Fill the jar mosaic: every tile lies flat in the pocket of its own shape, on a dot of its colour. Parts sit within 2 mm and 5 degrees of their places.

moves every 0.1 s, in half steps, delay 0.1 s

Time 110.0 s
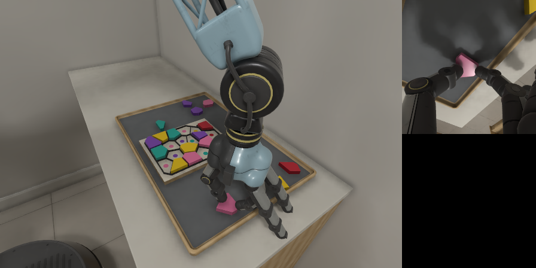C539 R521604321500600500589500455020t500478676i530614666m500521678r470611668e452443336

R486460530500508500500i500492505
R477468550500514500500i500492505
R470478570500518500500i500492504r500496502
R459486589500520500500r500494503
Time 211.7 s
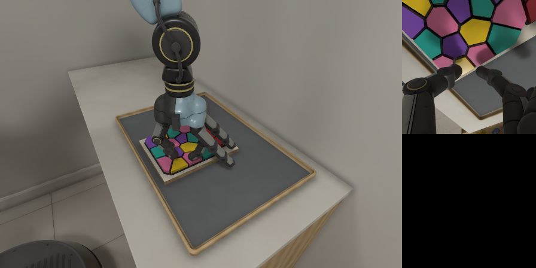C539 R493598351500600500600500492024t500475676i530625657m500522678r470620661e437428345

hold
Rt500503500m500496500
Rt500505500m500494500
Rm500494500
Rt500505500m500494499
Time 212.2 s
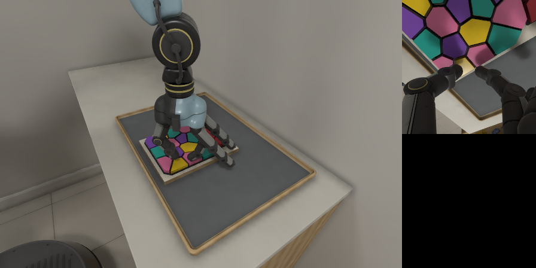C539 R493599351500600500600500492019t500478676i530625657m500520678r470620661e437428344

Rt500504500m500494499
Rt500504500m500495500
Rt500504500m500496500
Rt500504500m500496500
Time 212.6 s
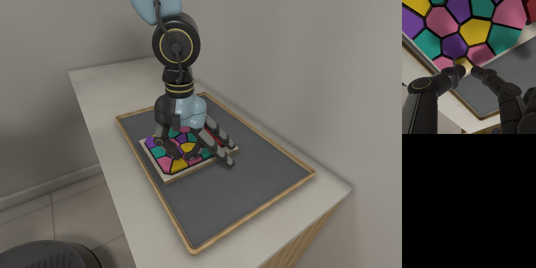C539 R493599351500600500600500492007t500483676i530625657m500513678r470620661e437428344

Rt500504500m500495500
Rt500504500
Rt500504500
Rt500501500
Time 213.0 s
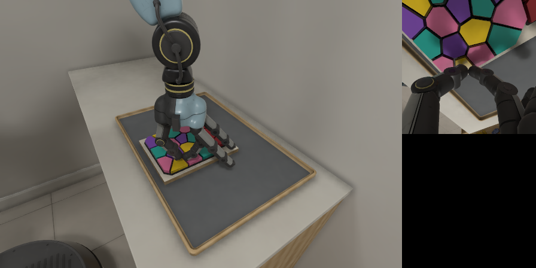C539 R493599351500600500600500492000t500487676i530625657m500508678r470620661e437428344

Rt500504498i500499501m500492497r500503497
Rt500503499i500496504m500494498r500500499
Rt500503499i500494505r500499501
Rt500501499i500496503m500497498r500501499
R500498500t500496500i500500499m500504499r500505496
R500494500t500490500i500505496m500512500
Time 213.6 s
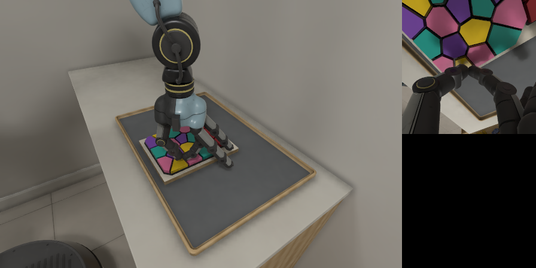C539 R493599351500600500600500492000t500488676i530619662m500507678r470617663e437428344

R498486499t500489500i500505495m500514500r500508493
R498480499t500491500r500505496
R500476500m500506500
R500474500
